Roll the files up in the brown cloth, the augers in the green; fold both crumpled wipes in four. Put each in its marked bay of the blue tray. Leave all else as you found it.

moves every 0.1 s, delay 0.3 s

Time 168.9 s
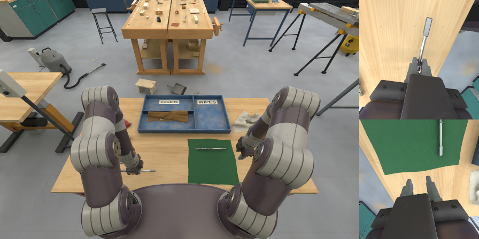C552 R586694334500600500501500600036e576570315 L443705317499600500500500400014e438579330 E500552

L552500513
L552500514
L552499514
L553499514
L552500514
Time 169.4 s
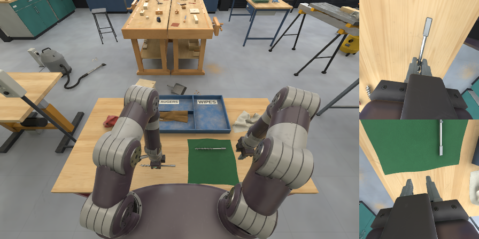C552 R585694334500600500501500600036e575570316 L471705325499600500499500400014e471578329 E500552

L552500514
L552499514
L553499514
L553499514
L553499514
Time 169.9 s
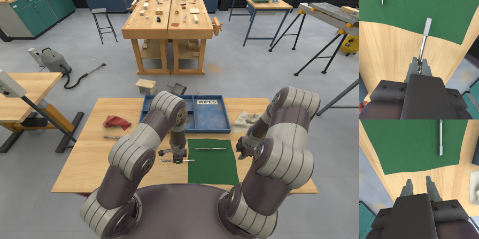C552 R585694334500600500501500600036e575570316 L499705332499600499499499400014e491579321 E500552

L552499513501501499500
L550501513
L547505512
L542510511500500498500
L537513510
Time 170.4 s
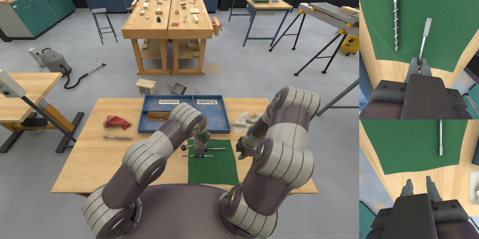C552 R585694334500600500501500600036e575570316 L525705339499600500498500400014e504586315 E500552

L531514508
L526515507
L515514504
L505513501
L500510500
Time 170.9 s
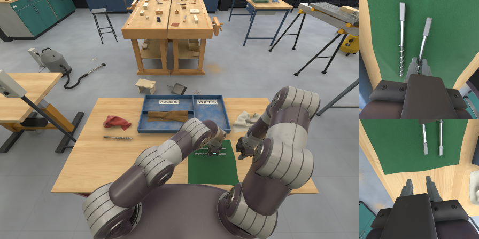C552 R585694334500600500501500600036e575570315 L547711345500600500498500400014e511602313 E500552

L499507500
hold
hold
hold
hold
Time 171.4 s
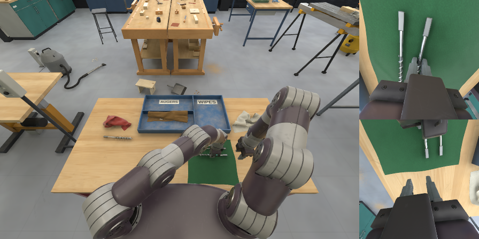C552 R585694334500600500501500600036e575570316 L551718346500600500498500400014e513611313 E500552

hold
hold
L498499499
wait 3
L499498499500500500510
L499498499500500500507
hold
hold
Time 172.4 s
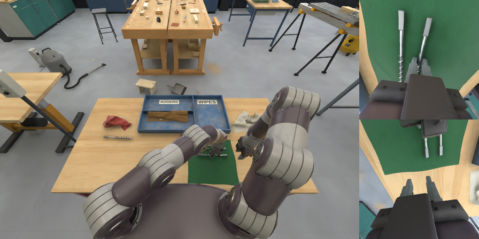C552 R585694334499600500501500600036e575570316 L550718346500600500498500400014e513612313 E500552

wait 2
L499494499
L499488499
L498482499
L495479500
L480483503
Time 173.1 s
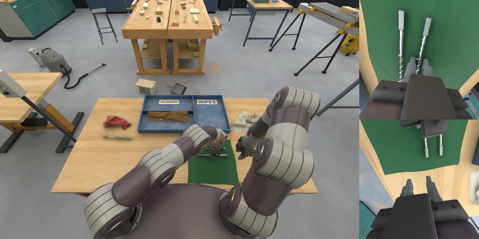C552 R585694334499600500501500600036e575570316 L550717346500600500498500400021e513611313 E500552

L463490507
L451495509
L447497510500501501500
L447497510
L447497510
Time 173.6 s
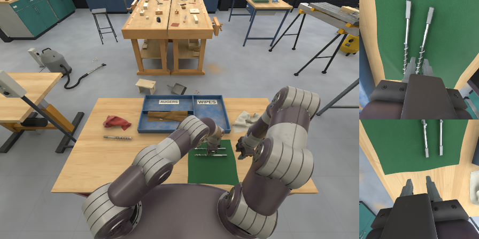C552 R585694334499600500501500600036e575570316 L545709347501600500498500400021e509599316 E500552

L446498509
L446498509
L446498510
L446498510500501500500
L446498510
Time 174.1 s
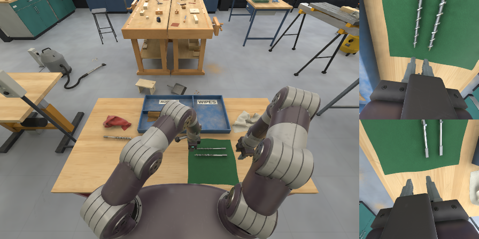C552 R585694334499600500501500600036e575570315 L514707353500600500497500400021e495590324 E500552

L446498510
L447497510
L447497510
L446498510501501501500
L446498510
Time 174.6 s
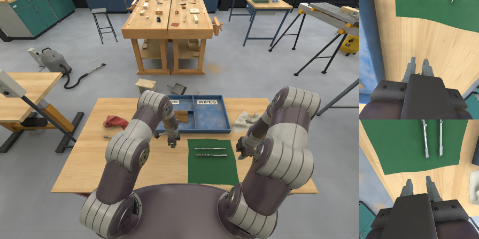C552 R585694334499600500501500600036e575570315 L489707358501600500496500400021e476586332 E500552

L446498510
L447498511
L446498511
L446498510
L446498510500501501500
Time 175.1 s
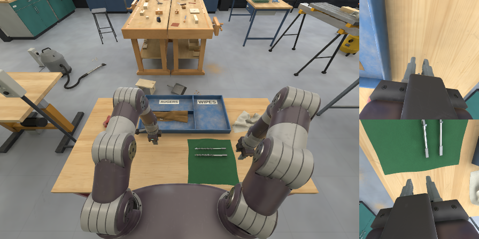C552 R586694334499600500501500600036e576570315 L458705365501600500495500400021e456585335 E500552

L447498511
L446497511
L446498511
L447498511
L447498510500501500500
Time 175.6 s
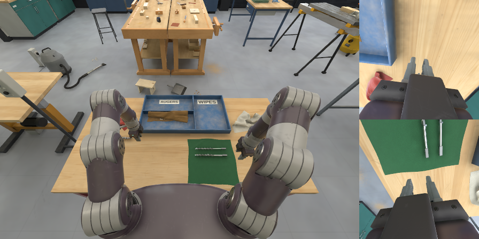C552 R586694334499600500501500600036e576570315 L429705370501600500495500400021e437587335 E500552

L447497511
L448497510
L458498508501500501500
L470499505
L484499503
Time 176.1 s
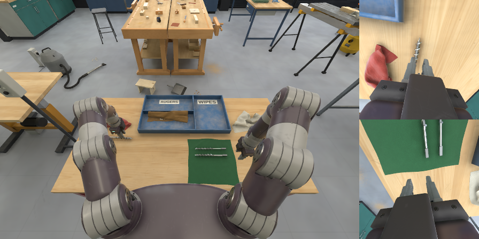C552 R586694334500600500501500600036e576570315 L401704376501600499494499400021e421596333 E500552

hold
hold
hold
hold
hold
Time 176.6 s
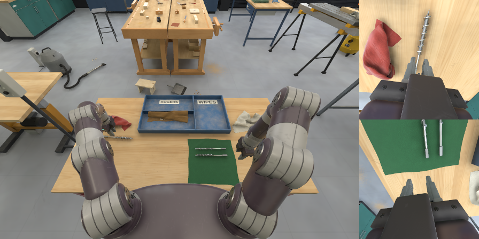C552 R586694334500600500501500600036e576570315 L387703379500600500494500400021e414603331 E500552

L501499499
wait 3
L494506500500500500515
L488514500
L487519500
L490521500
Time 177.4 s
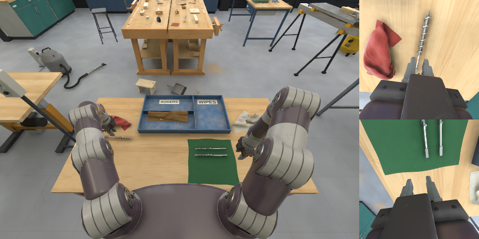C552 R586694334500600500501500600036e576570315 L387703379500600500494500400021e414603331 E500552

L494520500
L499518499
L501513499
L501509499
L500504499
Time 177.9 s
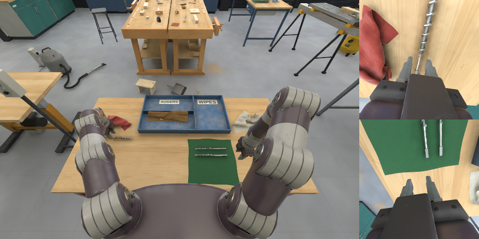C552 R586694334500600500501500600036e576570315 L382714379500600499494499400036e412617331 E500552

hold
hold
hold
L501499499500500500464
hold
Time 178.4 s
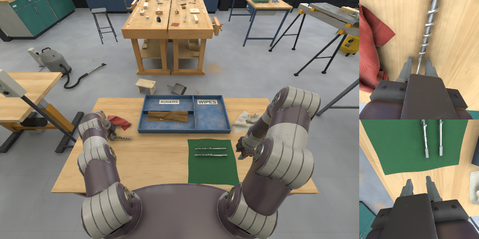C552 R586694334500600500501500600036e576570315 L382718379500600500494500400036e412622330 E500552

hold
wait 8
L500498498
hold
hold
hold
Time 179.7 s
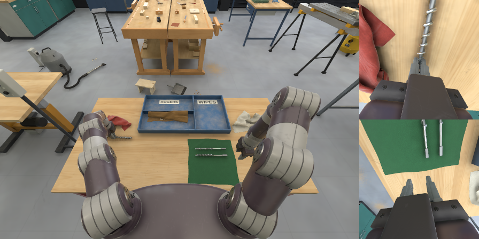C552 R586694334500600500501500600036e576570315 L382718379500600500494500400007e412622330 E500552

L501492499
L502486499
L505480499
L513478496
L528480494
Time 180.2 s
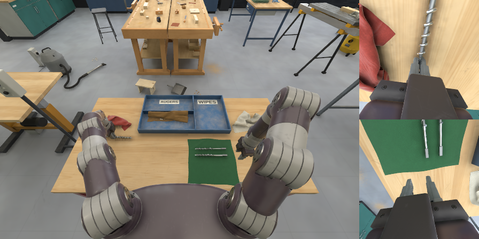C552 R586694334500600500501500600036e576570315 L382717379500600500494500400007e412620330 E500552

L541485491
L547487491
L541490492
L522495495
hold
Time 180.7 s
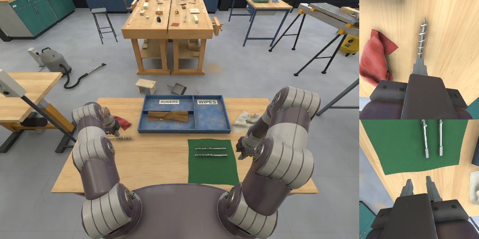C552 R586694334500600500501500600036e576570315 L393708378500600500494500400000e417603332 E500552

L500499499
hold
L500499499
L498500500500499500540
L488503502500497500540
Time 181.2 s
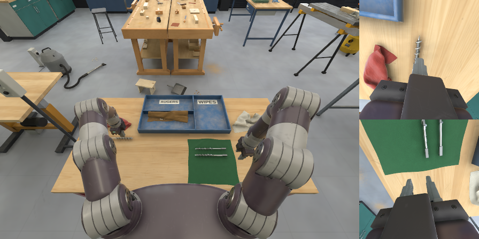C552 R586694334500600500501500600036e576570315 L404706376500600500494500400000e422596333 E500552

L480506503500496500536
L485505502500497500500
hold
hold
hold
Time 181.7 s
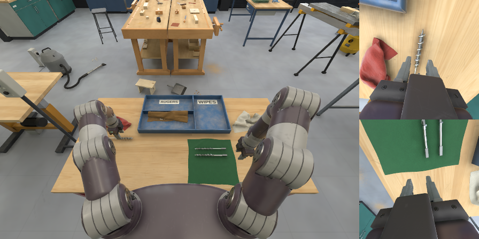C552 R586694334500600500501500600036e576570315 L399707377500600500498500400042e419600333 E500552

hold
L500499499
hold
hold
L499499499
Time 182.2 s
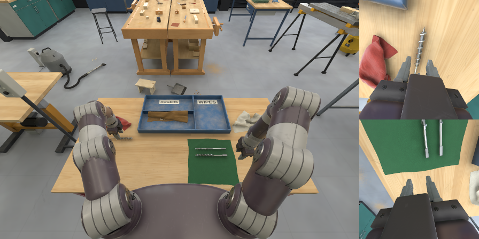C552 R586694334500600500501500600036e576570315 L397707377500600500499500400042e419601333 E500552

L494502499
L489507499
L492511499
L497514499
L500514500
L500514499
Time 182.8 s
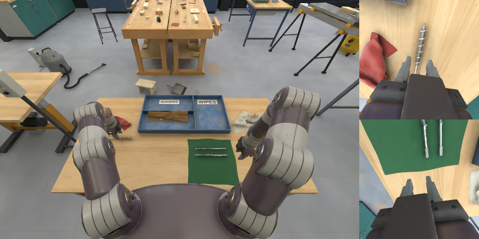C552 R586694334500600500501500600036e576570315 L395709377500600500499500400042e417603333 E500552

L500511499
L500507499
L500503499
hold
hold
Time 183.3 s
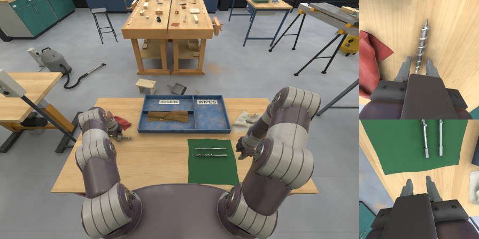C552 R586694334500600500501500600036e576570315 L394717377500600500499500400042e417611333 E500552

L501499499500500500460
L501499499500500500460
L500499499501500500463
L500499499
L500499499500500500500
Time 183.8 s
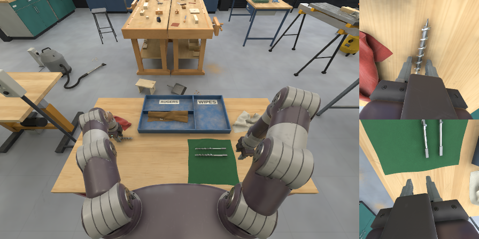C552 R586694334500600500501500600036e576570315 L394718377500600500499500400022e417612333 E500552

hold
hold
L500493499
L501487499
L505481499
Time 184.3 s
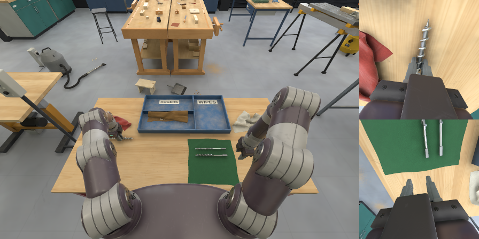C552 R586694334500600500501500600036e576570315 L394718377500600500499500400016e417611333 E500552

L512478497
L527480494
L541485492
L547487491
L548488491
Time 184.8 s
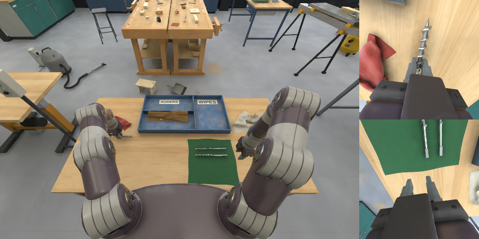C552 R586694334500600500501500600036e576570315 L398710376500600501499501400016e418604333 E500552

L549492491
L551497491
L552499491
L552499491
L552499490
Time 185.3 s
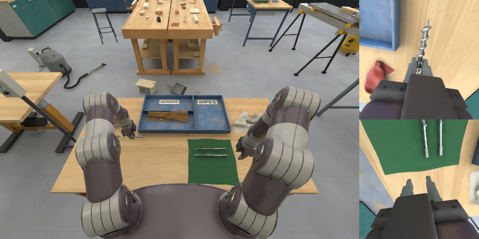C552 R586694334500600500501500600036e576570315 L420705373500600501499501400016e432590334 E500552

L552499490
L552500491
L552500491499500500500
L552500490
L552499491
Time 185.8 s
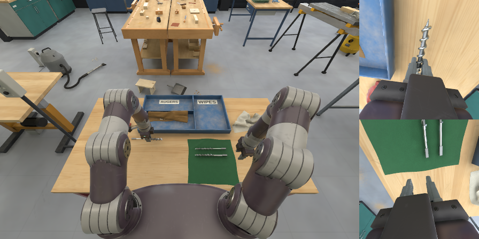C552 R586694334500600500501500600036e576570315 L451705368500600501499501400016e450586335 E500552

L552499491
L552499491
L552500491
L552500491
L552499491
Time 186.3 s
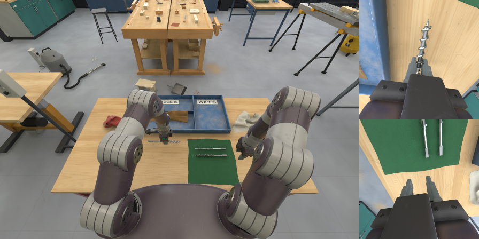C552 R585694334500600500501500600036e576570315 L479705363499600500499500400016e470585332 E500552

L552499491
L552500490
L552499491
L551499491
L551499491
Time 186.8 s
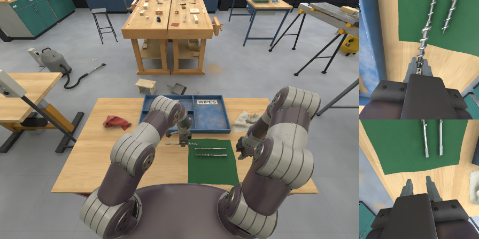C552 R585694334500600500501500600036e575570315 L507705359499600500499500400016e488588327 E500552

L550501491
L548503491
L543506492
L538509493
L532511494
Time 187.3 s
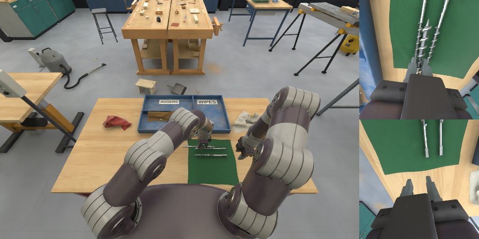C552 R585694334500600500501500600036e575570315 L534705354499600500499500400016e502596319 E500552

L526511495
L515511497
L505511498
L500510499
L499507499
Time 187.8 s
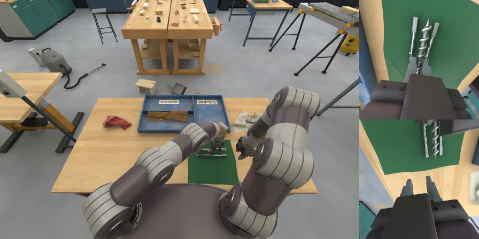C552 R585694334500600500501500600036e575570315 L552711352499600500499500400016e511610314 E500552

hold
L499500499
hold
hold
L499500499500500500510
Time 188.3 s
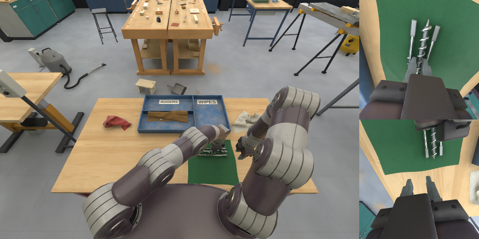C552 R585694334499600500501500600036e575570316 L553715352500600500499500400016e511616314 E500552

L499500499500500500505
hold
hold
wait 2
L499495499
L499489499
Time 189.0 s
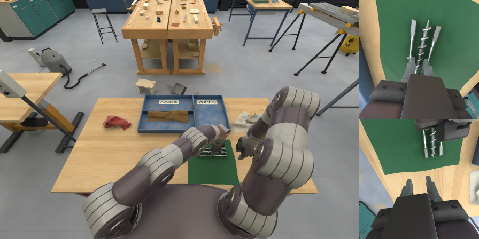C552 R585694334499600500501500600036e575570316 L553715352499600500499500400022e511616314 E500552

L499482499
L496478500
L480482500
L463489501
L453493503500500500500
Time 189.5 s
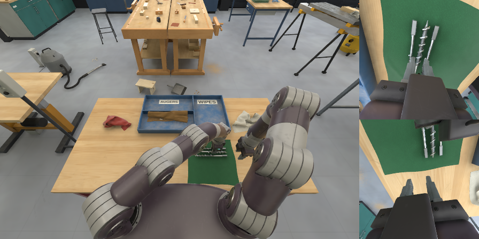C552 R585694334499600500501500600036e575570315 L553710351500600500499500400021e511612314 E500552

L448495503
L446496503
L446496503
L446496502
L446496502
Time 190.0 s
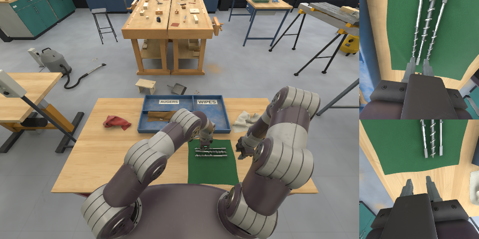C552 R585694334499600500501500600036e575570315 L531705353500600500499500400021e503595318 E500552

L446496503
Re500501499 L448496503e472487513
L457497502
L469498501
L483499500
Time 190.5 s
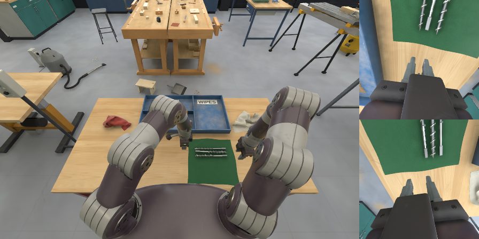C552 R585694334499600500501500600036e575570315 L503703355500600500499500400021e488586324 E500552

L494499500
hold
hold
hold
hold
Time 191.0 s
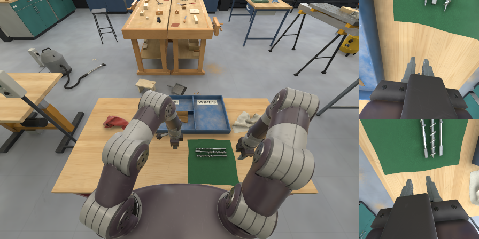C552 R585695334499600500501500600036e575571315 L492703355500600500499500400021e480583327 E500552

L498499500
hold
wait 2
B499497500
B498487500
B496474499
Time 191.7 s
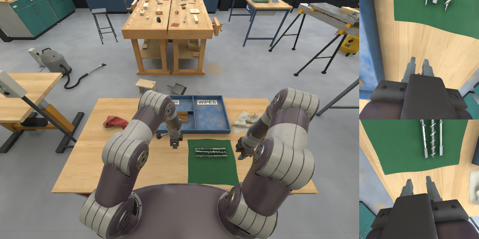C552 R585695334499600500501500600036e575571315 L492703356500600500499500400021e480583328 E500552

B494461499
B492451499
B491444499
B491442499
L498500499 B491443499
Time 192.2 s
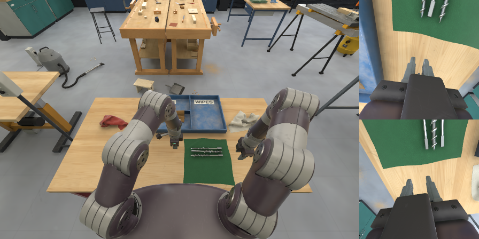C552 R587694334500600500501500600036e578571315 L493704355500600500499500400021e483583327 E500552

B491446498
B492453498
B494463499
B496476500
B498490500
